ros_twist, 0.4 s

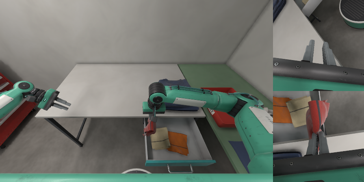R 438 -85 948, 0 1 -100, -2 100 1, 4. L 497 422 972, -4 -77 -64, -55 55 -63, 20. Base. Head 0 45. Camera 136 2 1469, 71 0 -71, 0 -100 0

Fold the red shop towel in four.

right_twist: {linear: {x: -0.055, y: -0.141, z: -0.084}, angular: {x: 0.00, y: 0.00, z: 0.00}}
right_gripper: {position: 0.006}
left_twist: {linear: {x: 0.000, y: 0.000, z: 0.000}, angular: {x: 0.00, y: 0.00, z: 0.00}}
left_gripper: {position: 0.020}
cmd_vel: {linear: {x: 0.000, y: 0.000}, angular: {z: 0.000}}
head: {pan: 0.00, tilt: 0.00}
